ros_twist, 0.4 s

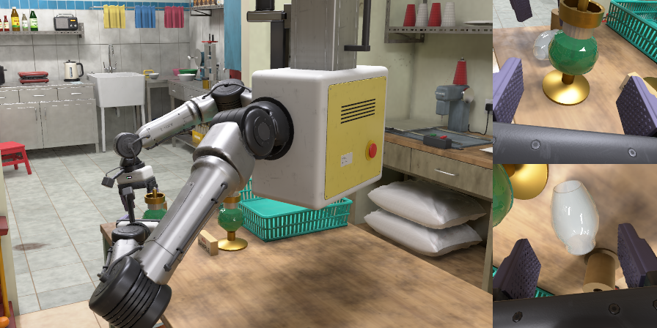R 532 82 910, -22 -6 -97, 93 27 -22, 78. L 374 202 923, 58 -81 -7, -81 -59 0, 94. Base. Camera -612 1037 1400, 60 -76 -25, -78 -62 0

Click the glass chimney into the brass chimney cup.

right_twist: {linear: {x: -0.015, y: -0.004, z: -0.059}, angular: {x: 0.00, y: 0.00, z: 0.00}}
right_gripper: {position: 0.078}
left_twist: {linear: {x: 0.000, y: 0.000, z: 0.000}, angular: {x: 0.00, y: 0.00, z: 0.00}}
left_gripper: {position: 0.094}
cmd_vel: {linear: {x: 0.000, y: 0.000}, angular: {z: 0.000}}
